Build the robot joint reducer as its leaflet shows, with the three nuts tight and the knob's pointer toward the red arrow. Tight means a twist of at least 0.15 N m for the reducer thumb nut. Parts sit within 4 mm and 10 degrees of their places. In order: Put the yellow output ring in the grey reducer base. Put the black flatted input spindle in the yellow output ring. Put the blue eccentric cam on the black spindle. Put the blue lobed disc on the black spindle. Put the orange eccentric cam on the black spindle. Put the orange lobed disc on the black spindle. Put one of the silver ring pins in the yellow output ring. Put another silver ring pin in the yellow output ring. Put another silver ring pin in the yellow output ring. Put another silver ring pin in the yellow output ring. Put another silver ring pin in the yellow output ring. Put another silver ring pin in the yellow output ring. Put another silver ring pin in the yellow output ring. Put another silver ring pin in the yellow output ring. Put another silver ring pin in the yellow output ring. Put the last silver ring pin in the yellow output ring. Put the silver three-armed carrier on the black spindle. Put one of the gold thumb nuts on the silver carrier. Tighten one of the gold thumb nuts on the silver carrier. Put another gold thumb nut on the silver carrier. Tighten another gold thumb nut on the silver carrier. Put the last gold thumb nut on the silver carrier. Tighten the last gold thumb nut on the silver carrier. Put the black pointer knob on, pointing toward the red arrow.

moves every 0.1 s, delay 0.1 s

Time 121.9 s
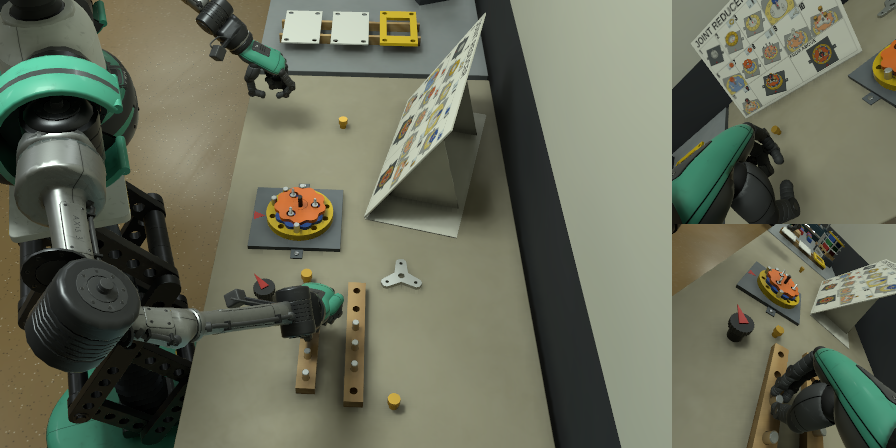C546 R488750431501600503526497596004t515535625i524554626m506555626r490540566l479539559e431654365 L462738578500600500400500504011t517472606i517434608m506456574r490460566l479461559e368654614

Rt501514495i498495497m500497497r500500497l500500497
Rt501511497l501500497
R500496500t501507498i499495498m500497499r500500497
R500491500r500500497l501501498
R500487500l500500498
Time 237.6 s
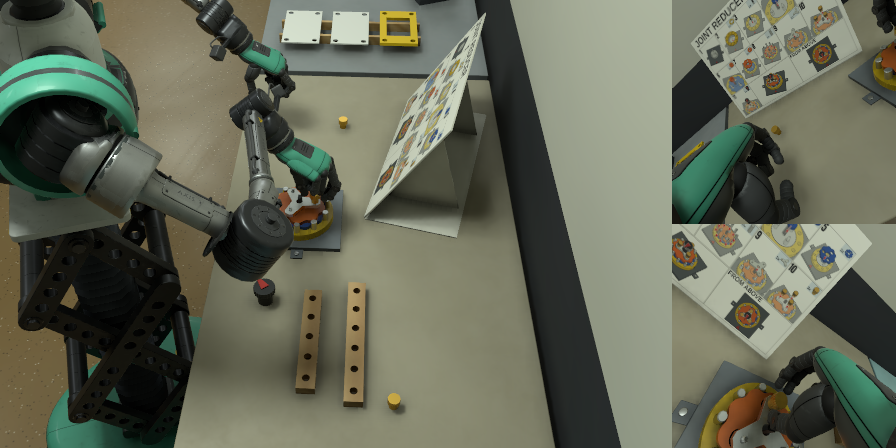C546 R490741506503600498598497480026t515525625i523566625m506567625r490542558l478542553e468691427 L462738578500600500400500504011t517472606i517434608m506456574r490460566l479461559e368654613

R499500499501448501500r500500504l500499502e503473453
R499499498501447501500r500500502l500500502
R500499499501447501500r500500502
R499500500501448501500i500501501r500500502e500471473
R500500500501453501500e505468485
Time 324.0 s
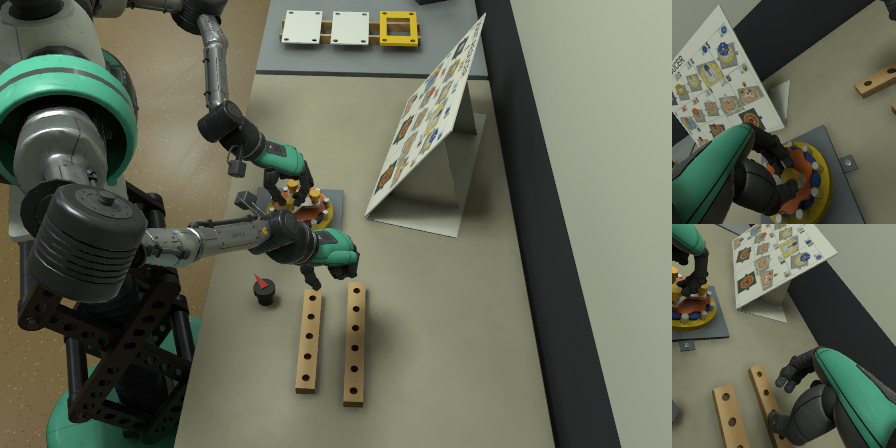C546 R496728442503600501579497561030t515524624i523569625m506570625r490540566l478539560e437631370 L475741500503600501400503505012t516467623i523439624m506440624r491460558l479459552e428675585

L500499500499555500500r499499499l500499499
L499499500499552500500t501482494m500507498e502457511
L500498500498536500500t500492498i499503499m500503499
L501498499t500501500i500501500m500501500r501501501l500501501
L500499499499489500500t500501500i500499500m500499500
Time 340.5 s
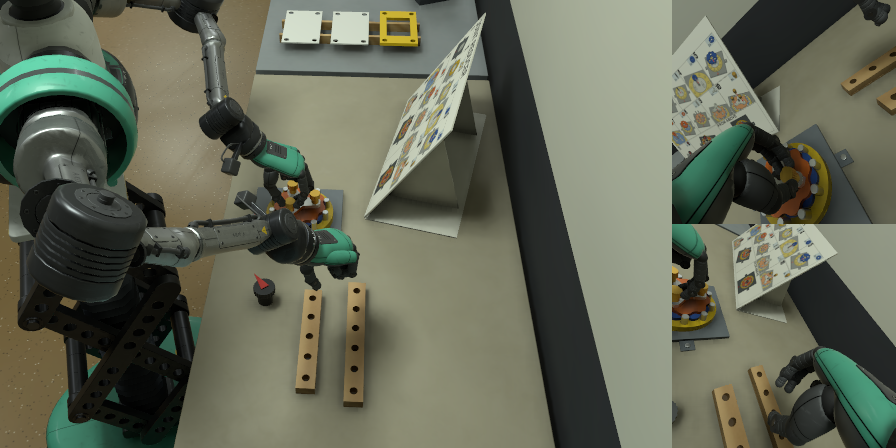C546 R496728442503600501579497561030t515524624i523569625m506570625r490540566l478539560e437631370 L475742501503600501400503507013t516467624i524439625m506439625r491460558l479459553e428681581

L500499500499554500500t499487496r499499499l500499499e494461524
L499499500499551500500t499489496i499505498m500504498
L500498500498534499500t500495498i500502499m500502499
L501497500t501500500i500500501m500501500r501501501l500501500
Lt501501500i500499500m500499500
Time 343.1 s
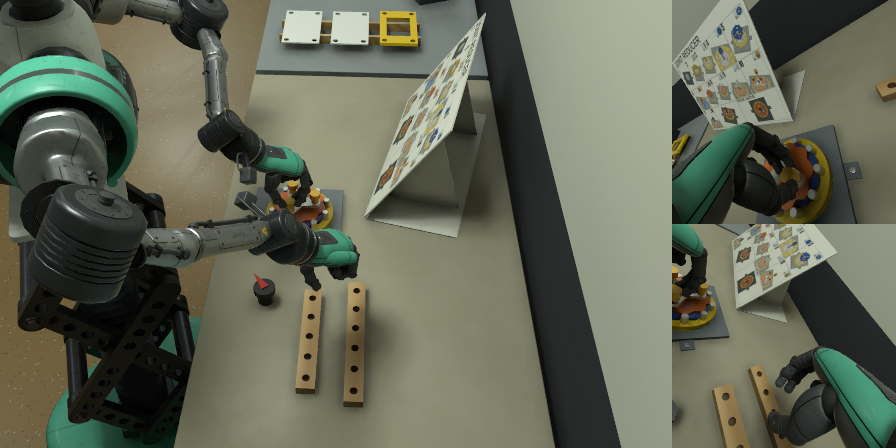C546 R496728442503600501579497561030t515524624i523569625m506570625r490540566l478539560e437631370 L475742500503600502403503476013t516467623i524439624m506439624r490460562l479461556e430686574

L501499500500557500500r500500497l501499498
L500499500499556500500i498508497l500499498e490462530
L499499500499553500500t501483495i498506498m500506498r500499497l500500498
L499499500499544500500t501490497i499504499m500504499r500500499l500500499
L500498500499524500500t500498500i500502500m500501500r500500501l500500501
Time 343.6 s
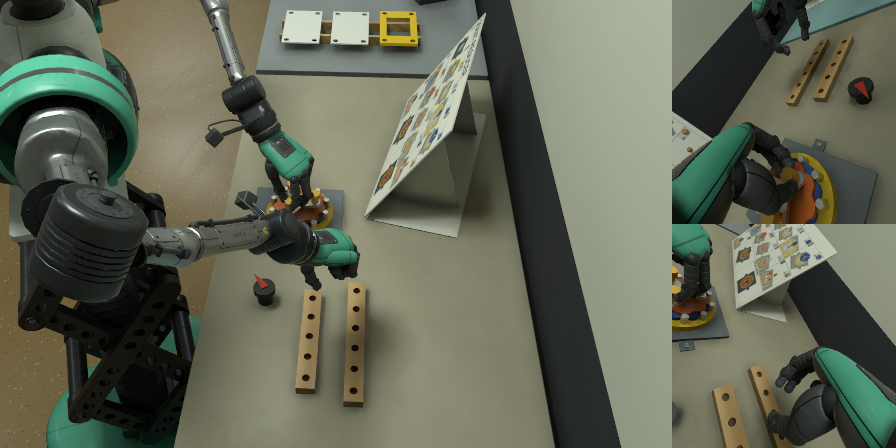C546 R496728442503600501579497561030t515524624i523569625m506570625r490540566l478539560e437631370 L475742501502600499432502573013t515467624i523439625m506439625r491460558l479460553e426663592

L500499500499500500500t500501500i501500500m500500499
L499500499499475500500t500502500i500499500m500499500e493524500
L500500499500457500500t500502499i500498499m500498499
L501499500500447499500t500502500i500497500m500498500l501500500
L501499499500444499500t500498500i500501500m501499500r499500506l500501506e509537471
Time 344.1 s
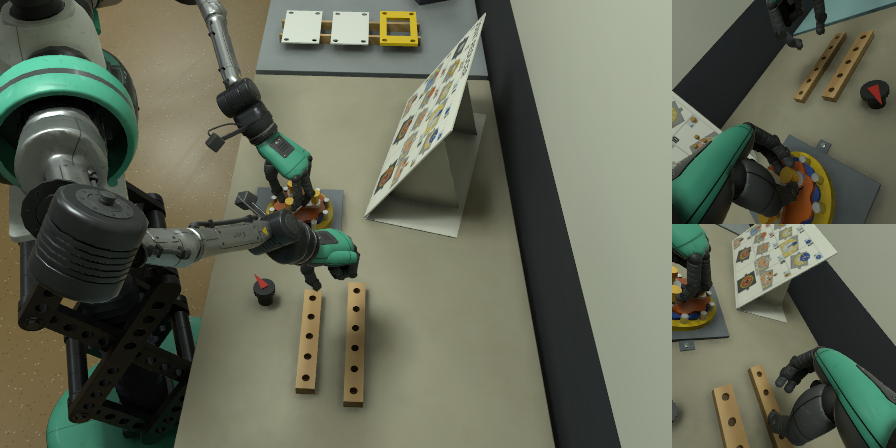C546 R496728442503600501579497561030t515524624i523569625m506570625r490540566l478539560e437631370 L475742501502600499406502534018t515470624i524437625m506437624r491460560l479460554e425675589

L501499499500443499500t500493499i499503500m501503500l500501505
L501500499500444499500t501485496i499508498m500507498r500499502l500500502e516530454
L501500500501444499500t502480493i498510497m499510496r500500497l501500497
L500499501501447500500r500500497l501499497
L499499501501466500500t503480493i499509497r500500497l501499498
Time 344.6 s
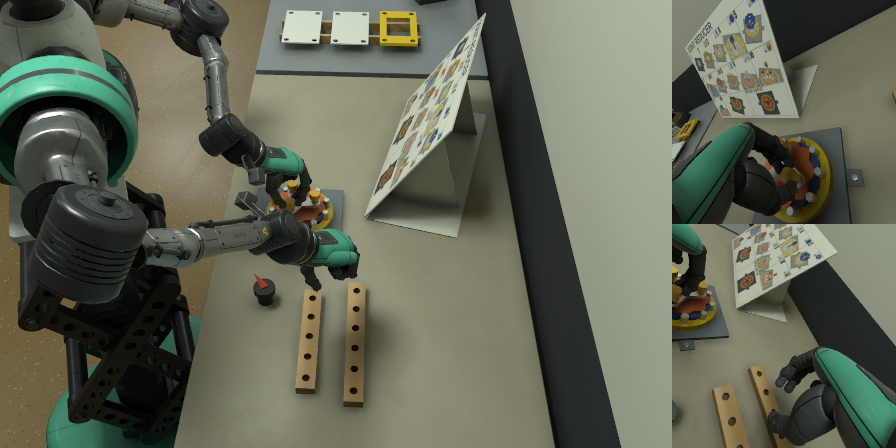C546 R496728442503600501579497561030t515524624i523569625m506570625r490540566l478539560e437631370 L476742500503600501416503446013t514467623i523440625m506439624r490460563l479460557e430688571

L500500501501491500500r500500497l500500498e503502491
L500500501501521500500t503482494l500500498
L500499501500544500500m500507497r500499497l500500498e496477540
L501499501500554500500t503483495i498508498m500506498l500499498
L501500501500557500500t502484495r500499498l500499498e487468548
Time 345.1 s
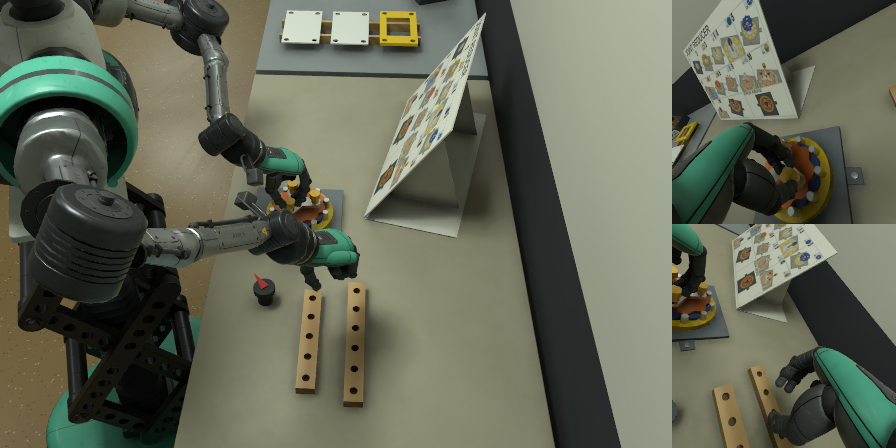C546 R496728442503600501579497561030t515524624i523569625m506570625r490540566l478539560e437631370 L475742500503600501403503475012t515467624i524440625m505440624r490459558l478460553e429685576

L501500500500558499500t501485495m500505498r500499498l500499498
L500500501500557500500t501486496i499507498m501504499e487464536
L499500501500554500500t501488496i499505498m501503499r500499499
L499500500499551500500t501490497i499505498m500502499e504456511
L500499500498535500500t500496499i499502499m500502499
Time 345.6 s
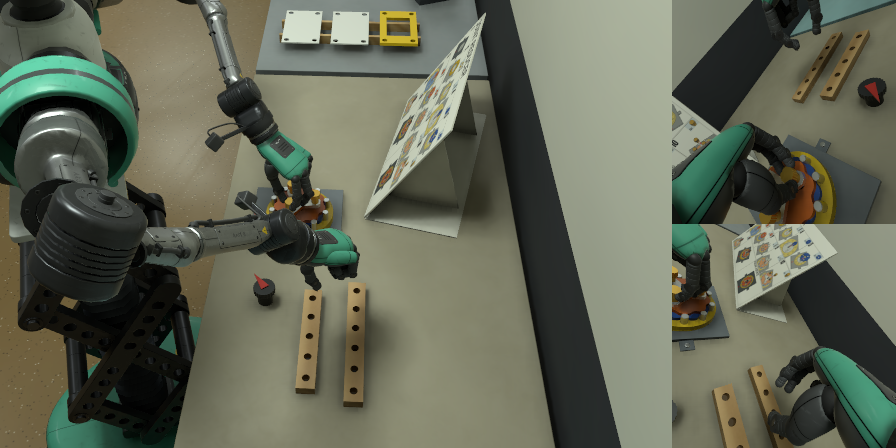C546 R496728442503600501579497561030t515524624i523569625m506570625r490540566l478539560e437631370 L475742501502600499428502569013t515467624i524439625m506439625r490458556l478459551e426665592

L501499500498513500500t500501500i500501500m499501500
L499500499499487500500t500501500i500499500m500499500
L499500499500464500500t500501500i500498500m500498500
L501500500500451500500t500502500i500497500m500498500e496541489
L502499500500446499500t500504500i500496500m500497500
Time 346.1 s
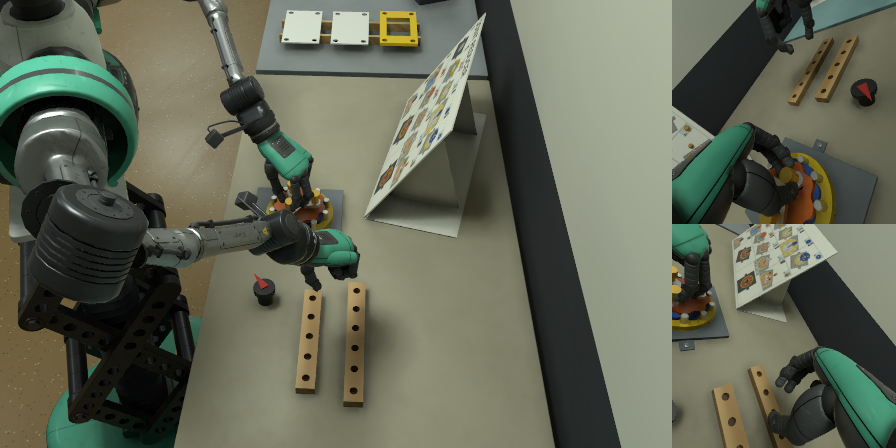C546 R496728442503600501579497561030t515524624i523569625m506570625r490540566l478539560e437631370 L475742501502600499410502543018t515470624i524437625m506437625r490458556l478459551e424672590

L501499499500444499500t500497500i500502500m500501500r500502510l501502508e512535466
L500499499500443499500t501488497i499507498m500505498r500501508l501502507
L500499499500443499500t500498500i500502500m501501500r500501508l500502507e515530451
L500499499501443500500t501498500i500501500
L500499500501456500500t502491498i499504499m500502499r500500499l500500499
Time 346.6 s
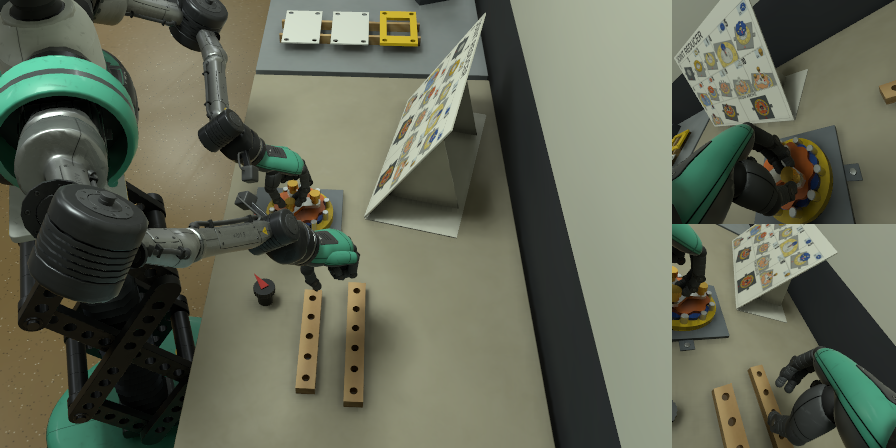C546 R496728442503600501579497561030t515524624i523569625m506570625r490540566l478539560e437631370 L476742501503600501417503445017t514469624i524438625m506437625r491460566l478461559e430690568

L499500500501478500500t503482494i499508497m499507497r500500497
L500500501501506500500t502480493i498510497m499509497l501499497
L501499501501534499500i498511496m500509497r500500497l501499497e499481530
L501499501500550499500r500500497
L501499501500556500500i499510497l500500498e489469549
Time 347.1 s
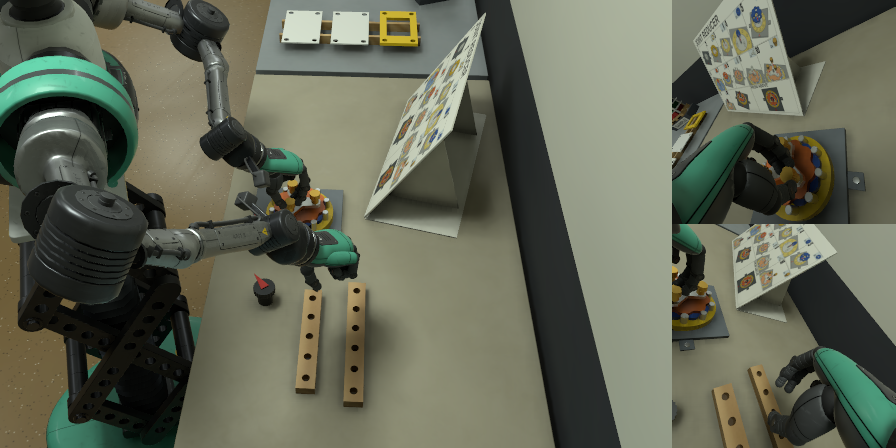C546 R496728442503600501579497561030t515524624i523569625m506570625r490540566l478539560e437631370 L475742500503600501406504466013t514467624i523439625m506439624r491460561l479460555e429686574

L501499500500557500500t502482494m500506498r499500497l500500498
L501499500500557500500t502483494i499508497l500500498e486465540
L500499500500556500500t502484495i498507498m500505498r500499497l500499498
L499500500499553500500t502485495i498506498m500504498r500499498l500499498e499459518
L500499500498544500500t501491498i499504499m500503499l500500499
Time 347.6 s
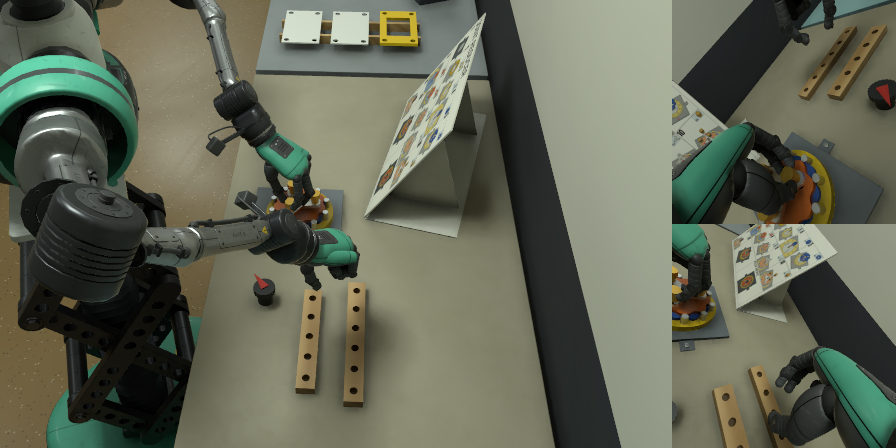C546 R496728442503600501579497561030t515524624i523569625m506570625r490540566l478539560e437631370 L475742501502600500422502562013t514467624i524439625m506439624r490459557l478459552e425667592

L500498500498524500500t500498500i500502500m500501500r500501501l500501501
L500498499499506499500t500501500i501500500m500499500
L500499499t500501500i500499500
Lt500501500i500498500m500498500
Lt500502500i500497500m500498500
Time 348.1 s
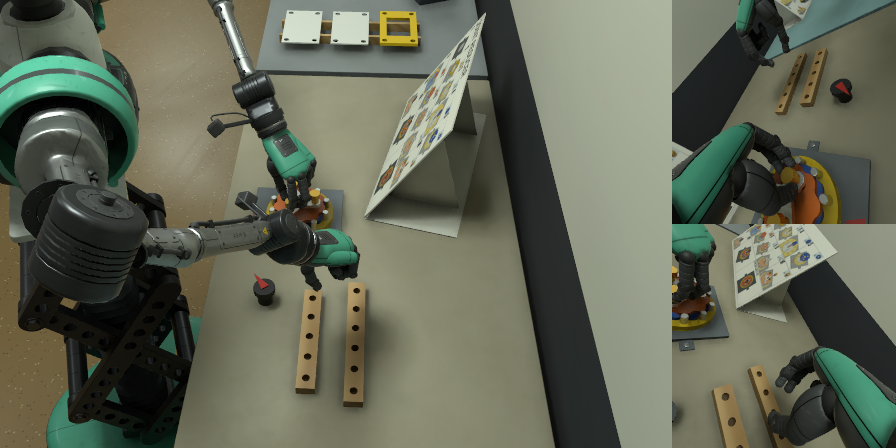C546 R496728442503600501579497561030t515524624i523569625m506570625r490540566l478539560e437631370 L475742501503600498436504577017t514470624i524438625m506438625r490460558l478460553e426662592

Lt500503500i500496500m500496500
Lm500497500
Lr500500502l501500502
L499500500500494501500t501501500i500499500m500499500r500500503l501501504
L499501500500475501500t501501500i500499500r500501503
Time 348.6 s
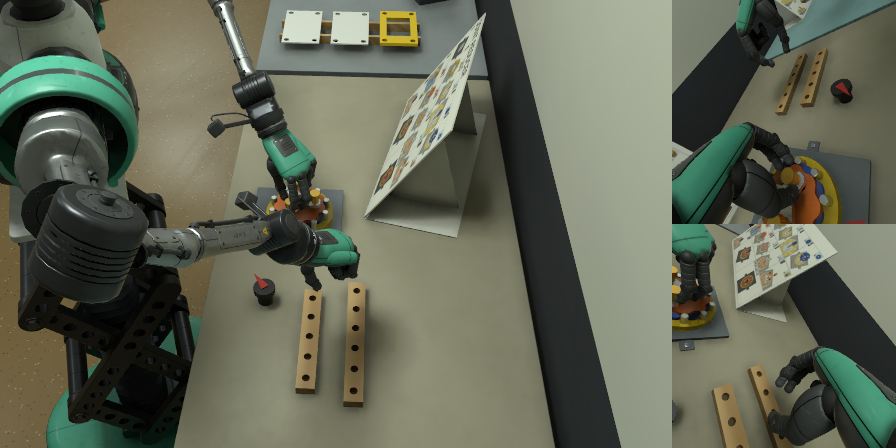C546 R496728442503600501579497561030t515524624i523569625m506570625r490540566l478539560e437631370 L475742501502600498433503574024t514473624i524434625m506434625r490460560l479461555e426663592

L500501500500458500500r500500502l500500504e494537493
L501499500500448499500i499499500m500499501r500500502
L501499499500444499500t500497500i499503500m500502501r500499504l500500502e509536471
L501500499500443499500t500495500i500505500m500504500
L501500499501444500500t500495500i500505500m500506500l500500501e515532454
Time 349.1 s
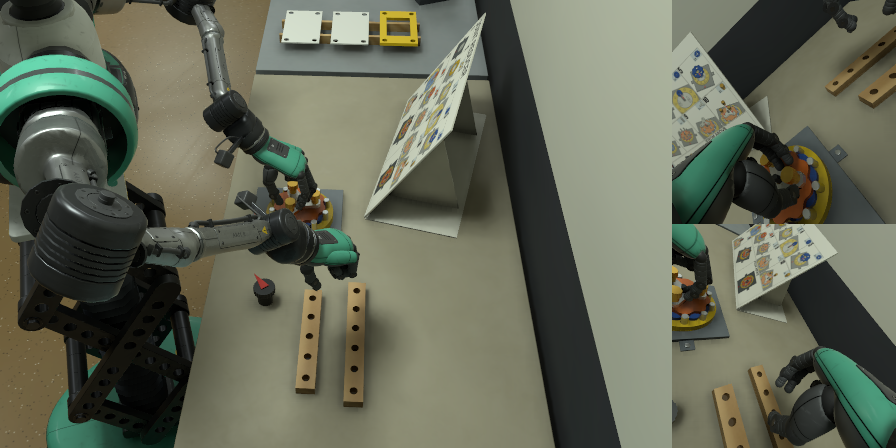C546 R496728442503600501579497561030t515524624i523569625m506570625r490540566l478539560e437631370 L476742501503600499400503493021t515471624i524436625m506435626r490460565l479461559e427682581

L500500500501444500500t500498500i500501500m500502500
L499499500501447500500t501492498i499502499m500503499r500500499l500500499e509525451
L499499500501467500500t502485495i499506498m500505497r500500497l501500497
L500500500501491500500t503481493i499508497m500507496
L501500501501521500500i499509497m500507497r500500497l501499497
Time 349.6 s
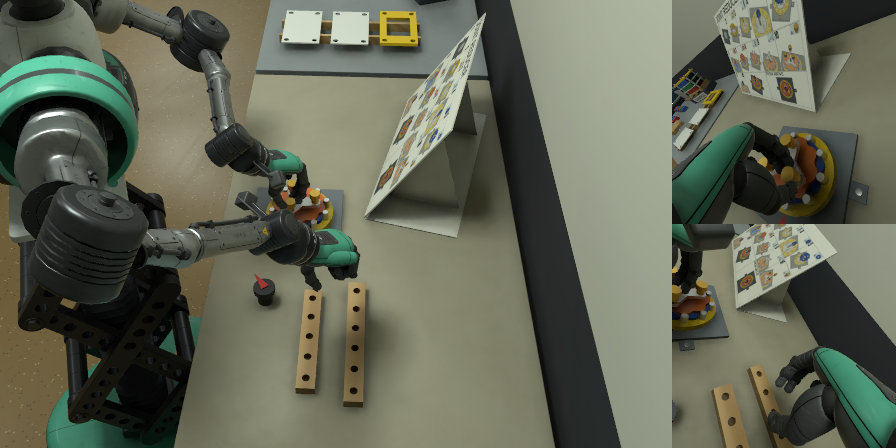C546 R496728442503600501579497561030t515524624i523569625m506570625r490540566l478539560e437631370 L475742500502600502428503431014t514467624i523438625m506439624r490460564l479461558e431692564

L501499501501544500500t503481494i499510497m499508497r500500497e496478540
L501499501500555499500l500500498
L501499500500557500500r500500497l500500498e487468548
L501499500500557500500l500500498
L501500500500557500500t502483494i498508497m501505498r500500497l500499498e488463536
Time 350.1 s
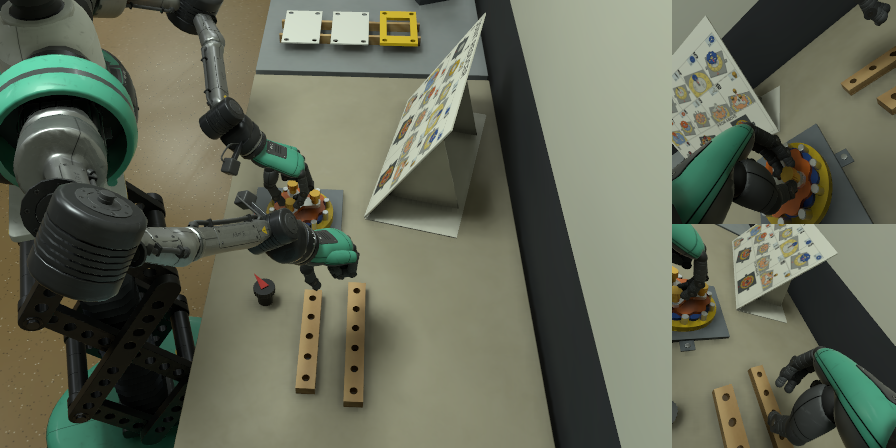C546 R496728442503600501579497561030t515524624i523569625m506570625r490540566l478539560e437631370 L475742501503600500402503517012t515467624i524440625m505440624r491460559l479460554e426678586

L500500500499555500500t502485495i498507498r499499498l500499498
L499500499499551500500t501487496i498506498m500504499e505457511
L500499499499534500500t501494498i499503499m500502499r500500501
L500498499499512500500t500501500i501500500m499501500l500501501
L499499499499487500500t500501500i501499500m500499500
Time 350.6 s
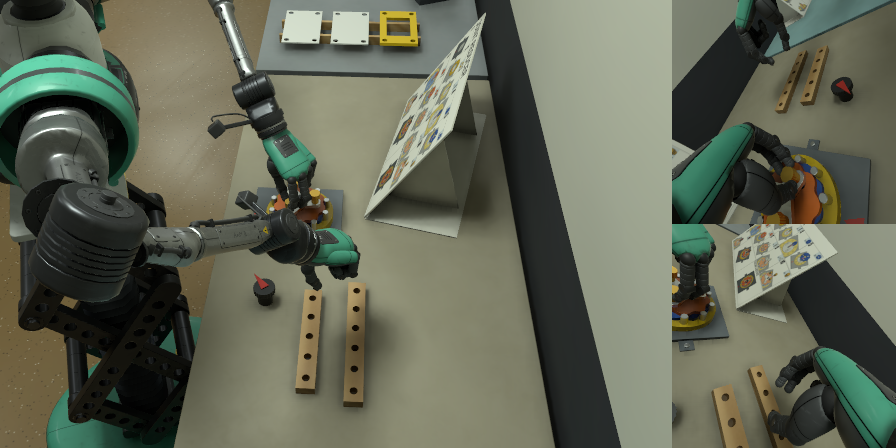C546 R496728442503600501579497561030t515524624i523569625m506570625r490540566l478539560e437631370 L475742501502600498436503577014t515468624i524439625m505440624r490460558l479459552e427661592

L499500499499465500500t500501500i500498500m500498500
L500500499499451500500t501501500i500498500m500497500e495542489
L502499499500445499500t500503500i500496500m500497500
L502499499500443499500t501497500i499500500m501501500r500500507l501501506e513535465
L501499500500442499500t501488497i499505499m501505499r500500505l501501505
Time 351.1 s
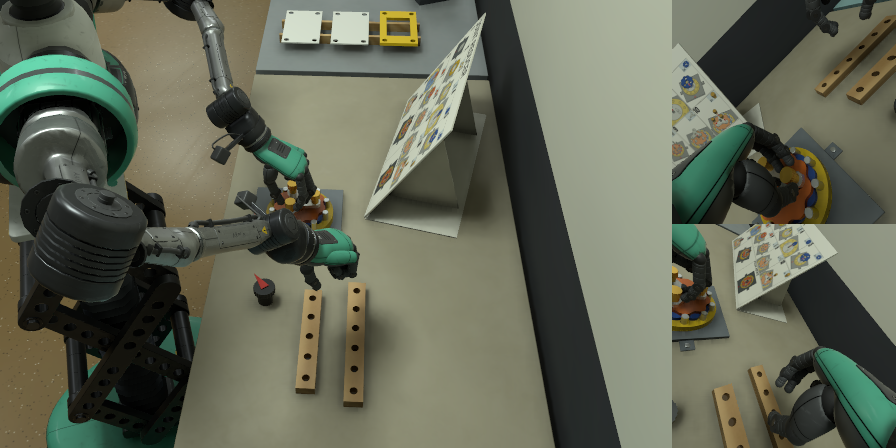C546 R496728442503600501579497561030t515524624i523569625m506570625r490540566l478539560e437631370 L475742500502600499401502515020t515471624i524435625m505436625r490460559l478460553e425677587

L501499501501442499500t502480494i498510498m500509497r499499501l500500501
L501499501501443499500t500502501i500502501m500499501r500500502l500500502e511528447
L500499501501455499500t501495499i500499500m500502499r500500502
L500499501501477500500t502487496i499503498m500505498r500499500l500499500
L500500501501506500500t503483495i499506498m500508497r500500497l501500497
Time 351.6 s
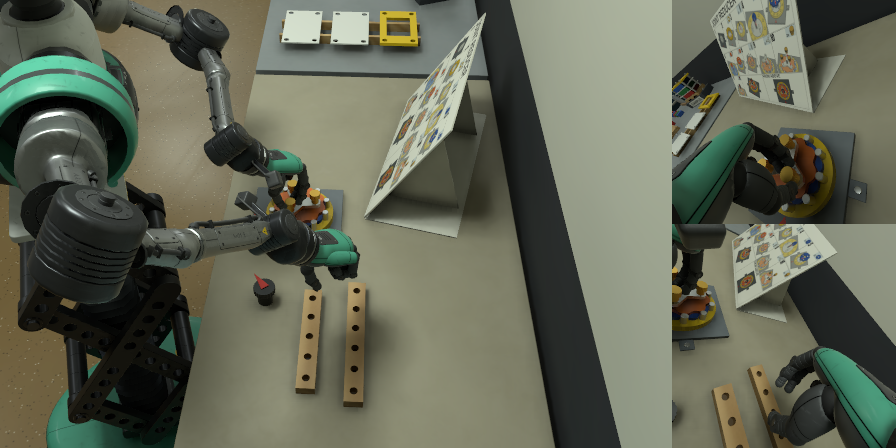C546 R496728442503600501579497561030t515524624i523569625m506570625r490540566l478539560e437631370 L475742500502600502428503430015t514467624i524438625m506438625r490460565l479461559e430693563

L501499502501533499500i499507498m500507497r500500497l501500497e498483531
L501499502500550499500t502483494i499508498m500507497r500500497l501499498
L501499501500556500500t502481493m500507497r500500497l500500498e489469549
L502499500500557500500t501482494l500500498
L501499500500557500500t501483494r500500497l500500498e486465540
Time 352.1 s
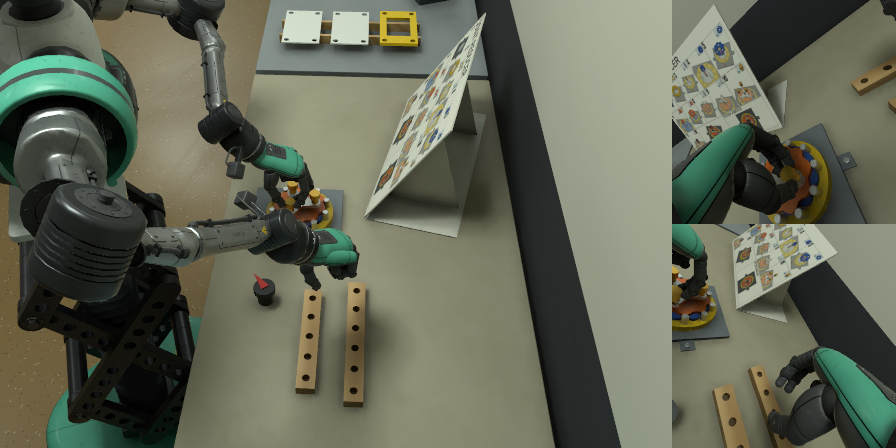C546 R496728442503600501579497561030t515524624i523569625m506570625r490540566l478539560e437631370 L475742501503600501400503497013t515467624i524439625m506439624r490460560l479460555e428683579

L500499500499555500500
L500499500499552500500t501485495i499506498m500506498r500499498l500499498e499459519
L500498500498544499500t501490497i499504499m500504499l500500499
L501498500498524499500t501498500i500501500m500501500r500500501l500500501
L500498499499500500500t500501500i500499500m500500499
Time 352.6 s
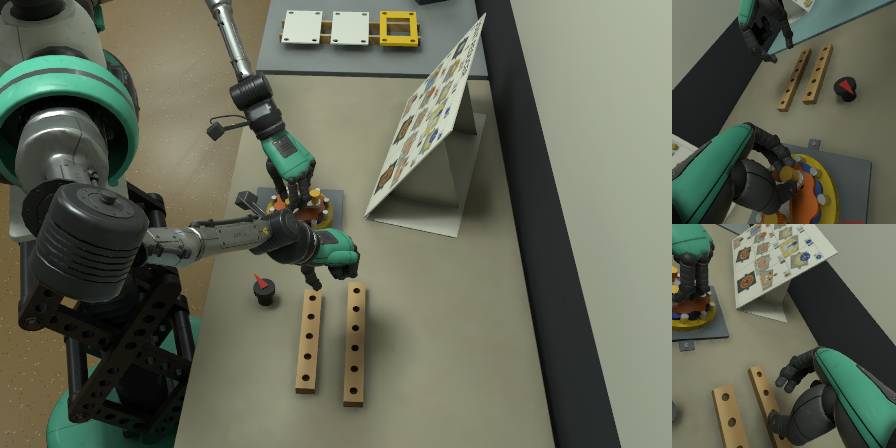C546 R496728442503600501579497561030t515524624i523569625m506570625r490540566l478539560e437631370 L475742501502600498436503577014t515468624i524438625m506439625r491459558l479460552e426662592

L499500499500475501500t500501500i500499500m500498500
L500500499500457500500t500501500i500498500m500498500e494538493
L501499499500447499500t500502500i500497500m500498500
L502499499500443499500t500498500i500502500m500499500r499500507l500501506e509537470
L502499500500443499500t501494499m500502500
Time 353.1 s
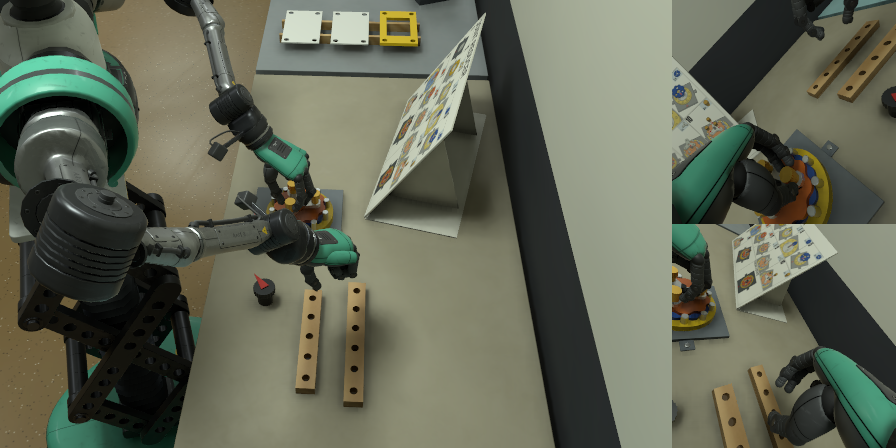C546 R496728442503600501579497561030t515524624i523569625m506570625r490540566l478539560e437631370 L475742501502600499401502514019t515470624i524436625m506435625r490460560l479460555e426679585

L501499500500443499500t502486496i499506498m500506498r500500503l500500503e514531454
L500499500501443499500t503479493i498508497m499509497r500500497l501499497
L500499500501446499500t504479493i498508497m499508497r500500497l501499497
L500499500501466499500i498509497r500500497l501499498
L501499501501490500500i499510497r500500497l500500498e503502491
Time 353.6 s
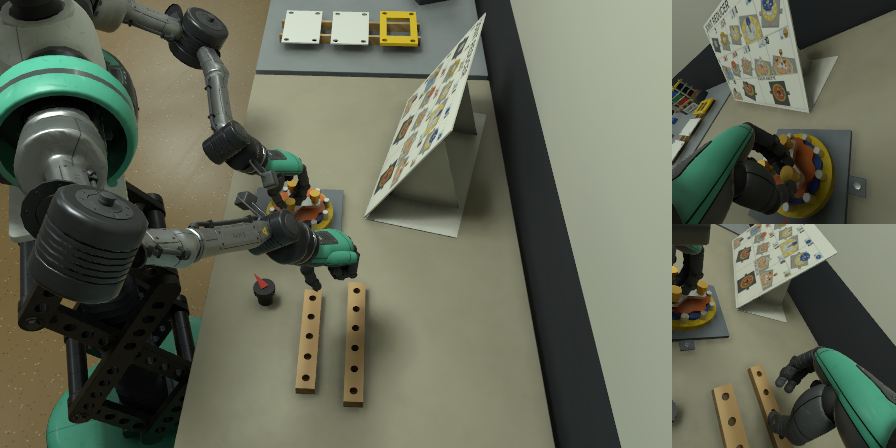C546 R496728442503600501579497561030t515524624i523569625m506570625r490540566l478539560e437631370 L475742500502600502425503433013t514466624i523438625m506439624r490460562l479460556e430692566

L501499502501520500500l500500498
L502499502500543499500t503483494r500499497l500500498e497477540
L502499501500554499500t502484494i498508498m500505498r500499497l500499498
L502499500500557499500t502484495i498506498m501504498l500499498e487468548
L501499500500557500500t502485495m501503499r500499498l500499498
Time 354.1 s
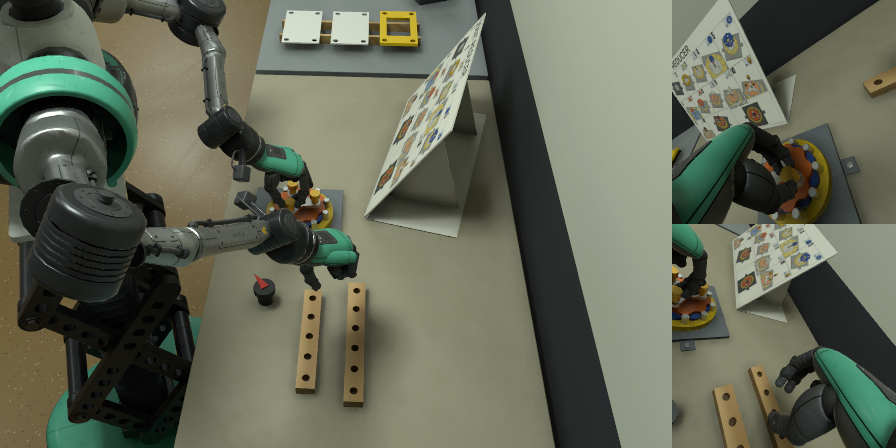C546 R496728442503600501579497561030t515524624i523569625m506570625r490540566l478539560e437631370 L475743501503600501401503486012t514467624i524439625m505440624r490459558l478459553e429685577

L501499500500556500500t502486496e488464535
L500499500499554500500i499506498m500503499r500499499
L499499500499551500500t501488497i499505499
L500498500498534500500t500495498i500503499m500501499e507467503
Lt500501500i500501500m500501500
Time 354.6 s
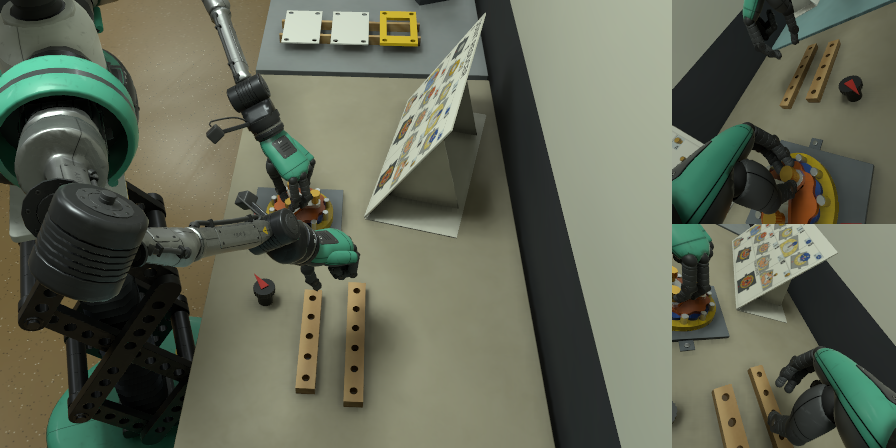C546 R496728442503600501579497561030t515524624i523569625m506570625r490540566l478539560e437631370 L475743501502600498435503576014t514467624i523438625m506439624r490458556l478458551e426663592

Lt500501500i500499500m500499500
L500499499500499499500t500501500i500498500m500498500
Lt500501500i500497500m500498500
Lt500503500i500496500m500496500
Li500498500m500497500
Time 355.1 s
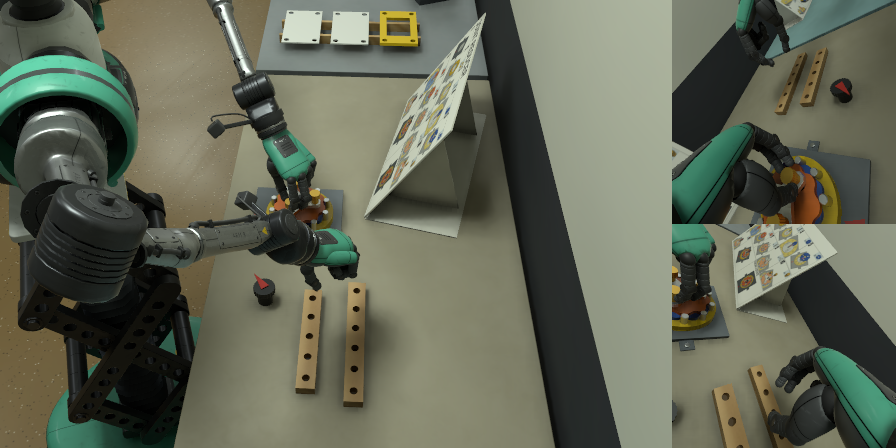C546 R496728442503600501579497561030t515524624i523569625m506570625r490540566l478539560e437631370 L475742501503600497436504576020t514471624i524435625m506436625r490458556l478458551e426662592

Lt501503500r500501501l500500501
Li500499500m500499500r500501502
L499500500500486501500r500501506l501502505
L499501500500465501500m500499501r500501505l500501503
L501500500500451500500i500499500e496540488
L502499499500445499500r500500502l501502503
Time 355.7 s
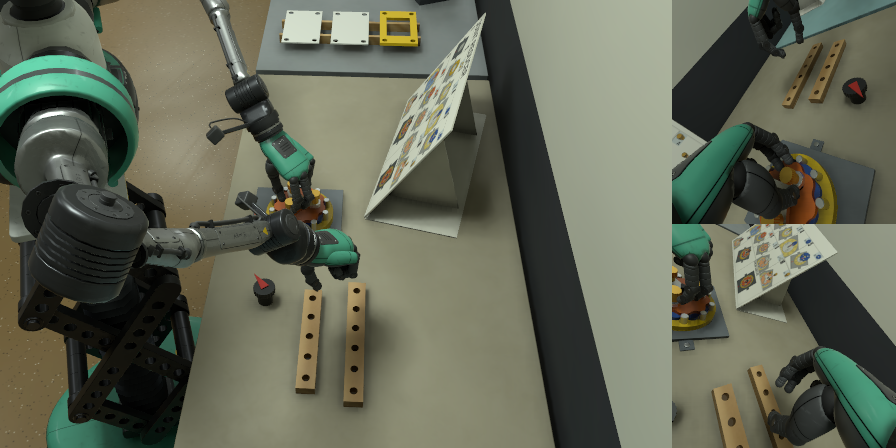C546 R496728442503600501579497561030t515524624i523569625m506570625r490540566l478539560e437631370 L475743501502600498420502560025t515474624i524433625m506433625r490459561l478460555e424669592

L501499498500444499500t500494500i500504500m500505500r500500504l501501505e513534465
L500499499500444499500
L501499500501444499500m500505500
L500500500501443500500t500499500i500499500m500501500e511529447
L499500500501455500500t502493498i500501500m500502499l500500499
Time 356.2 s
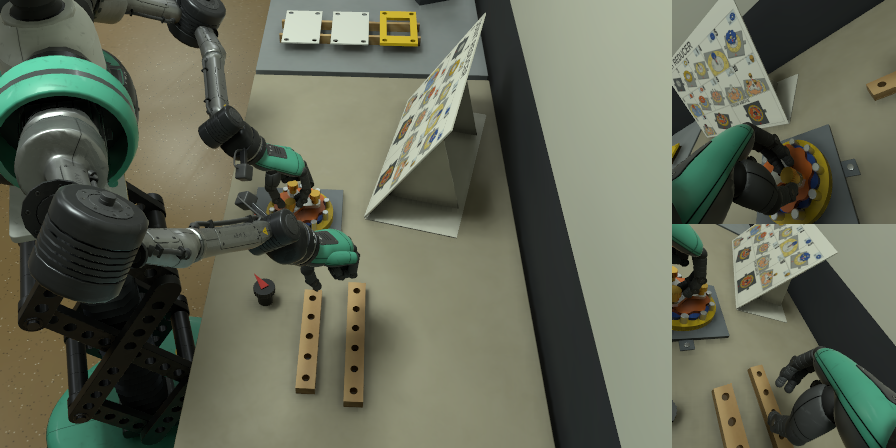C546 R496728442503600501579497561030t515524624i523569625m506570625r490540566l478539560e437631370 L476742501503600501411503454018t514470625i524437625m506438625r490460566l479461560e430691568

L499499500501478500500t502486496i499505499m500505498r500500497l500500497
L500499500501507500500t503480493i499509497m500508496
L502499500501534499500t503481493m500508496r500500497l501500497e499482530
L502499500500550499500i499509497m500508496r500500497l501499498
L502499500500556500500m500508497l501499498e489469549
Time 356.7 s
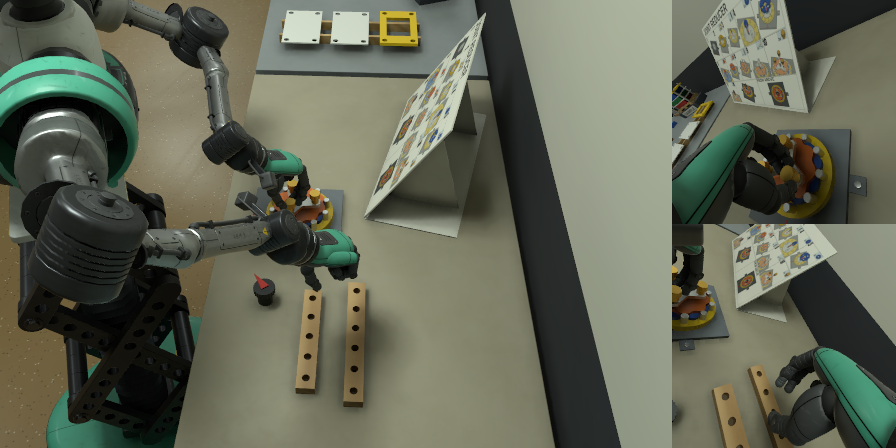C546 R496728442503600501579497561030t515524624i523569625m506570625r490540566l478539560e437631370 L475743501503600502410504456013t514467624i524438624m506440624r491460563l479461556e429687574

L502499500500557500500t503481493r500500497l500500498
L501498499500557500500r500500497l500500498e487464540
L500499499499556500500
L499499499499554500500t502482494i499507498m500506497r499499497l500499498e500459518
L499498499499544500500t501488497i499505499m500504499r500500499l500500499
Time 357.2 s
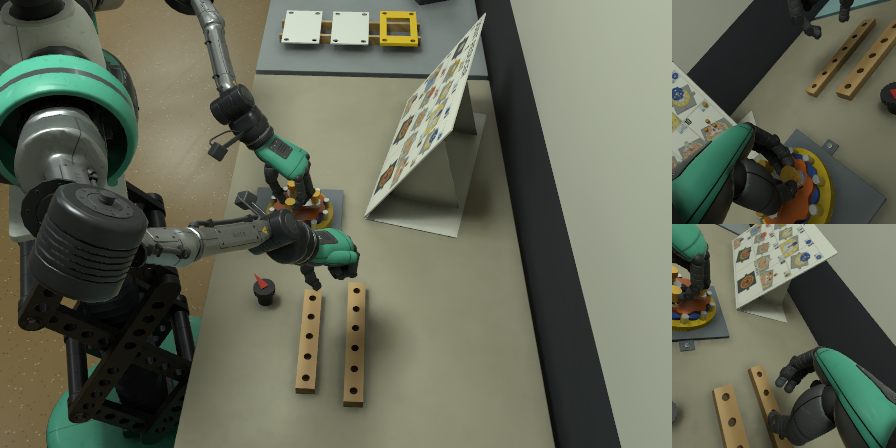C546 R496728442503600501579497561030t515524624i523569625m506570625r490540566l478539560e437631370 L475743501502600500416502555012t515467624i524438625m506441624r491460559l479460553e425668592

L500498499498523500500t500498500i500501500m500501500r500500501l500500501
L499498498499500500500t500501500i500499500m500500499
L499499498500475500500t500501500m500499500
L499500499500457500500t501501500i500498500m500498500e493538493
L501499500499447499500t501501500i500497500m500498500
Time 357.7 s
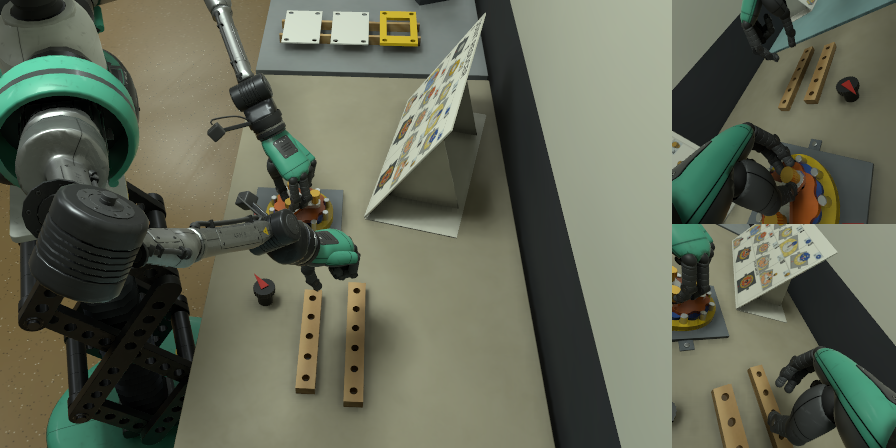C546 R496728442503600501579497561030t515524624i523569625m506570625r490540566l478539560e437631370 L475743501502600499420502560017t514470624i524437625m506438625r491460559l479460554e424671591

L502499499499443499500t501497500i500502500r500500507l500501506e508537471
L501500500500442499500t501495499i499501500m500502499
L501499500501443499500t502487496i499506499m500506498r499500503l500500502
L501499500501443499500t503480493i499508497m500510496r500500497l501500497e513530449
L501499501501446499500t503479492i499508497r500500497l501499497
